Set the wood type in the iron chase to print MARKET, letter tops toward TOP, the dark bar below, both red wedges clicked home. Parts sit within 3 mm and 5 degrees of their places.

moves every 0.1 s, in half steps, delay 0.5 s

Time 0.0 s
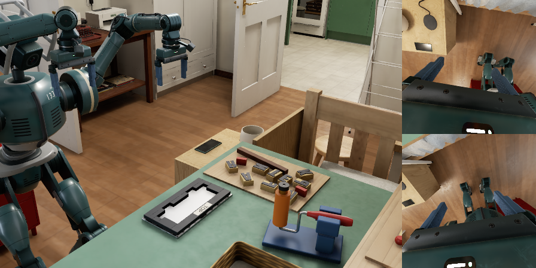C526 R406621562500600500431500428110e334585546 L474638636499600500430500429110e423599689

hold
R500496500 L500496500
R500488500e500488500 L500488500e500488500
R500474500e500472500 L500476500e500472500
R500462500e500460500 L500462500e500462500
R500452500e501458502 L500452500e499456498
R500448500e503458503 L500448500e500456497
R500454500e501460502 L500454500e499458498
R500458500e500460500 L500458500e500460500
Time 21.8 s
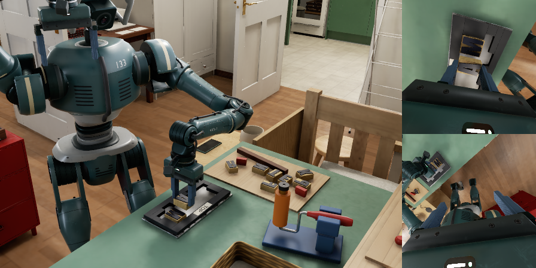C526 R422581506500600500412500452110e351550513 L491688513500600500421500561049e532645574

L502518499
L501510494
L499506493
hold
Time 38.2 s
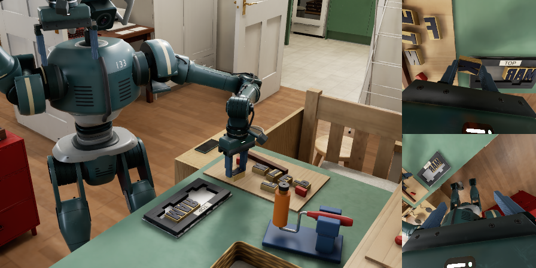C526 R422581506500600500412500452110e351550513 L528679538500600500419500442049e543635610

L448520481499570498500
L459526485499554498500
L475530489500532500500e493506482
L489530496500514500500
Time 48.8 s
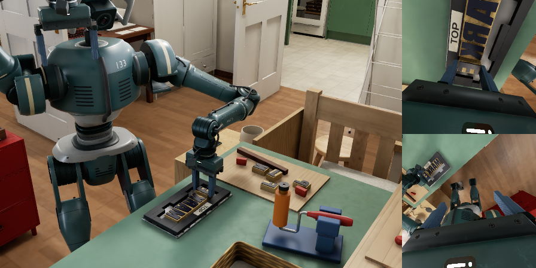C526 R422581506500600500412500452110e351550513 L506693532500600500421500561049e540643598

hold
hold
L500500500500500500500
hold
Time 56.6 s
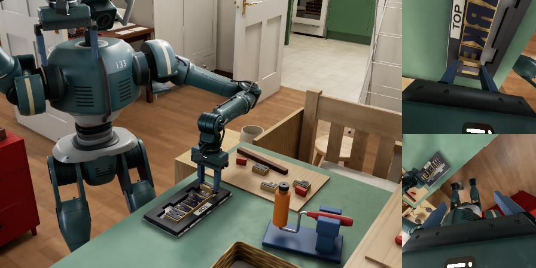C526 R422581506500600500412500452110e351550513 L510691537499600500421500561049e542640605

L502504499
L502502499
hold
hold
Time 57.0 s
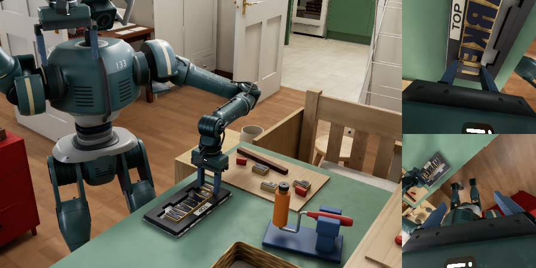C526 R422581506500600500412500452110e351550513 L510694537499600500421500561049e542641605

L502502499499500498510
L502502499499500498508
hold
hold
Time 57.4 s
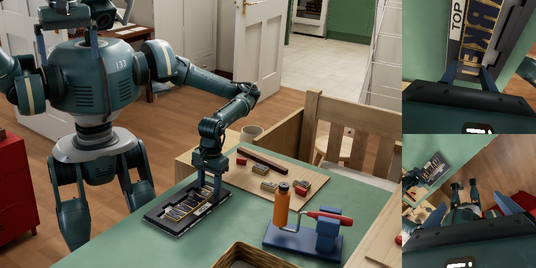C526 R422581506500600500412500452110e351550513 L510695537499600500421499561049e542641605

L500488500
L501466502
L518450509500490500500
L546444521500472500500
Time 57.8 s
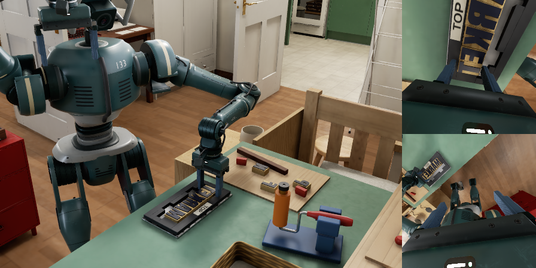C526 R422581506500600500412500452110e351550513 L510695537500600499421500561057e542641605

L577450537501454502500
L602464548501440502500
L616480555500430500472
L620492557500426500500
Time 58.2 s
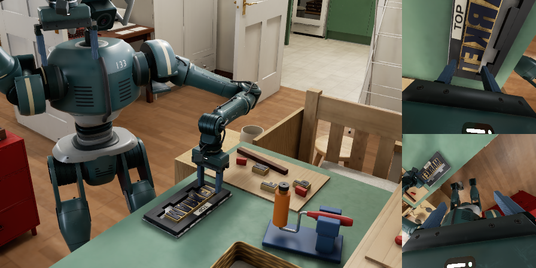C526 R422581506500600500412500452110e351550513 L511691537500600499420500560057e542640605

L620498557501428502500
L621502556501428502500
L618504555502430499500
L611506553502432499500
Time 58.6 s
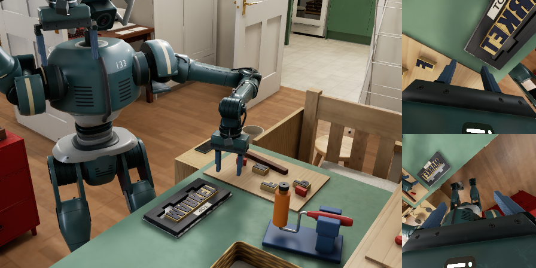C526 R422581506500600500412500452110e351550513 L528681546500600499404500527055e544631617

L599510548500440500500
L582514539500450500500
L559520527502464499500
L533524514500480497500
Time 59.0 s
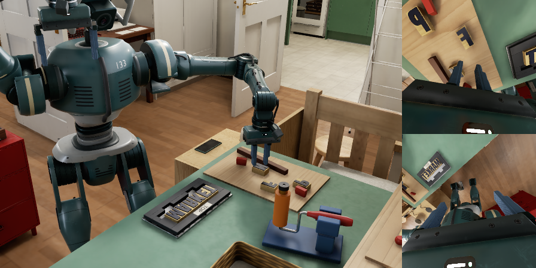C526 R422581506500600500412500452110e351550513 L551681557499600500402499479029e542622631

L514522507499492498500
L504512502
L500506500
hold
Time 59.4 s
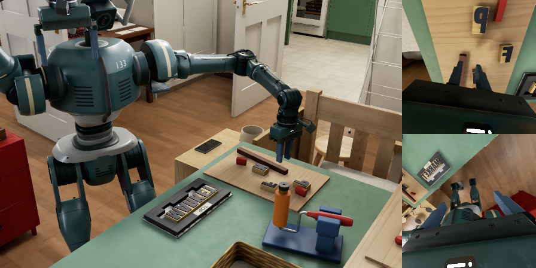C526 R422581506500600500412500452110e351550513 L572682567499600500421499438029e541620635

hold
hold
L499516498
L499532498
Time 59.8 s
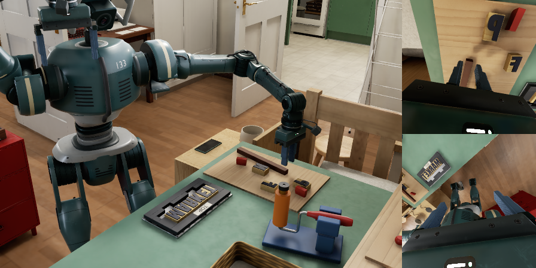C526 R422581506500600500412500452110e351550513 L577686570500600499428499431029e541620634

L499538498
L502530499
L500518500
L500508500
hold
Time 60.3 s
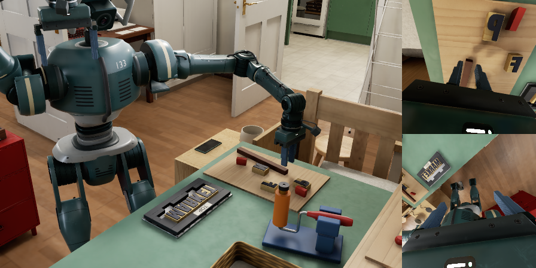C526 R422581506500600500412500452110e351550513 L576688570500600499427500431029e541621634

hold
hold
L499500498500500500471
hold
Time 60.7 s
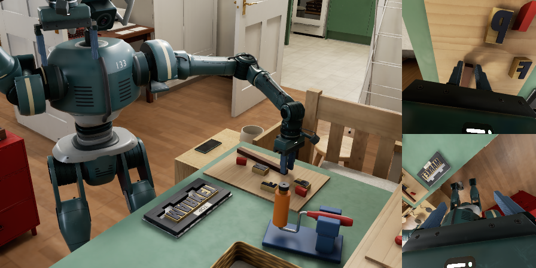C526 R422581506500600500412500452110e351550513 L576694569500600499427500431029e541623633

hold
hold
hold
hold
L500490500
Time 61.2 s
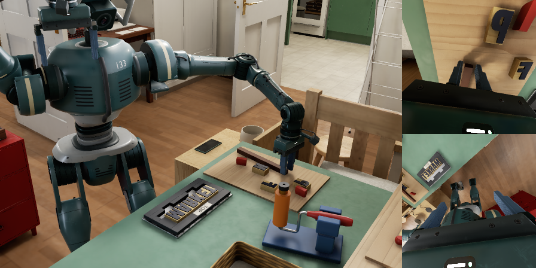C526 R422581506500600500412500452110e351550513 L576695569500600500427500431025e541623633

L500474500
L497460497
L490452490501504502500
L474454478503512500500
L454464460503520500500e508500481
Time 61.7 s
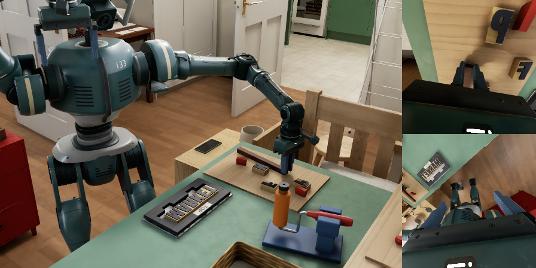C526 R422581506500600500412500452110e351550513 L576695569500600500427500431019e541623633

L436476444501526502500
L421482433501530502500
L414490431503534503500
L411492430501534502500
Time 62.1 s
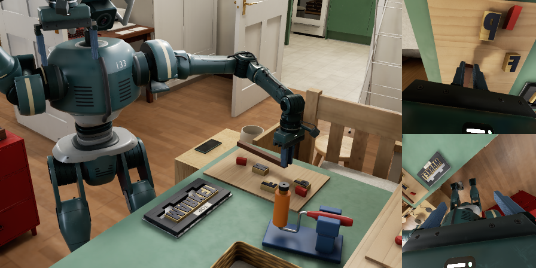C526 R422581506500600500412500452110e351550513 L575686568500600500426500433019e541621634

L408496433501536502500
L408498436503536500500
L407500437503536500500
L405500438501534502500
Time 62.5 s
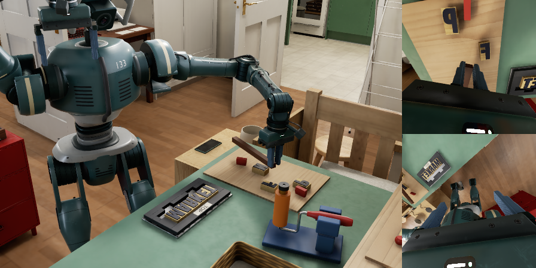C526 R422581506500600500412500452110e351550513 L560681555500600501414500449019e543623628

L406500440501534502500
L403502442503536500500
L403502445503536500500
L401500447501536502500
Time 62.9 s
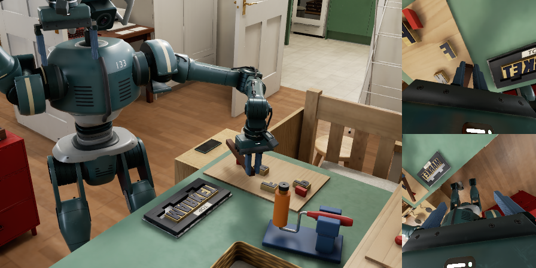C526 R422581506500600500412500452110e351550513 L541680541500600503403500474019e544630615

L401500447500538500500e473508414
L400502451500538500500e473490414
L401502452500538500500e467490416
L401504455500538500500e458500418
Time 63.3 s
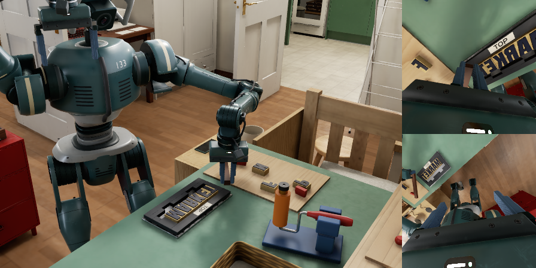C526 R422581506500600500412500452110e351550513 L523681529500600505400500497019e542637598

L406506458500536500500
L417508465500532500500
L430512472498528501500
L444516479498524501500
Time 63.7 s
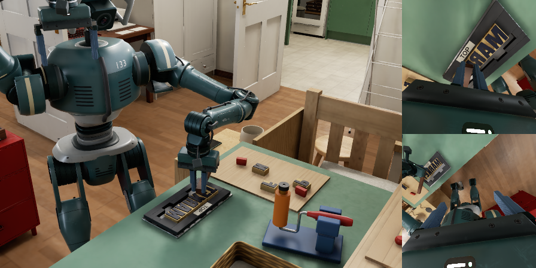C526 R422581506500600500412500452110e351550513 L502681517501600505403500525019e537638579

L462520485500516500500
L480520491500508500500
L493518498
L498510501
